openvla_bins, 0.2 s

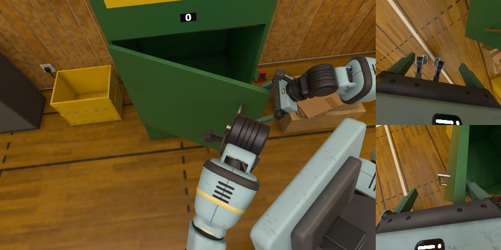R 245 -68 800, -60 27 76, 9 -92 39, 110. L 132 121 656, 5 48 88, 63 -70 35, 110. Camera 1567, -5 -48 -88

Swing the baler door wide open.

112 158 114 136 121 121 255 128 128 128 128 128 128 255
